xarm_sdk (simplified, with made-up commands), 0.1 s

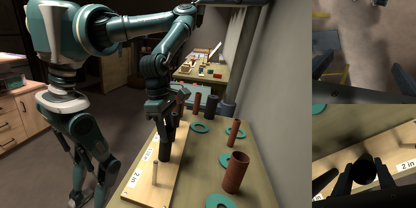R -6 -579 114, 4 -28 -96, -99 -15 0, 39. L 334 54 241, 0 0 -100, 0 100 0, 110. Base. Camera -367 -781 408, 74 52 -43, 59 -80 6
right.set_servo_cartesian([-5.7, -578.6, 113.8, -179.8, -16.2, -81.6])
right.set_gripper_position(303)
left.set_servo_cartesian([334.3, 54.3, 241.4, -180.0, 0.0, -179.9])
left.set_gripper_position(850)
base.move(0.0, 0.0, 0.0)

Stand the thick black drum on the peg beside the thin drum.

right.set_servo_cartesian([-5.8, -578.5, 113.8, -179.9, -16.1, -81.7])
right.set_gripper_position(419)
base.move(0.0, -0.1, 0.0)
